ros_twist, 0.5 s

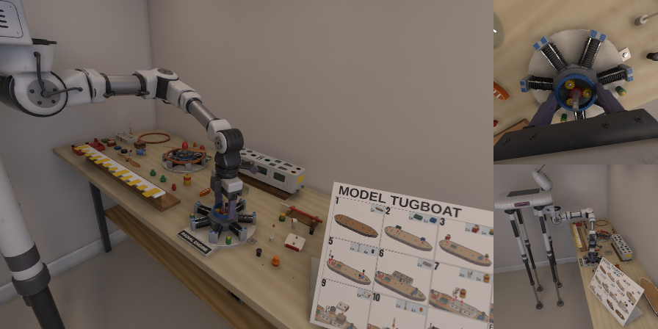R 555 -322 62, 0 2 -100, -34 -94 -2, 71. Base. Camera 79 -724 501, 75 52 -41, 60 -80 8

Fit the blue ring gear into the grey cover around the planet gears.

twist: {linear: {x: -0.001, y: -0.002, z: -0.016}, angular: {x: 0.00, y: 0.00, z: 0.00}}
gripper: {position: 0.061}
cmd_vel: {linear: {x: 0.000, y: 0.000}, angular: {z: 0.000}}
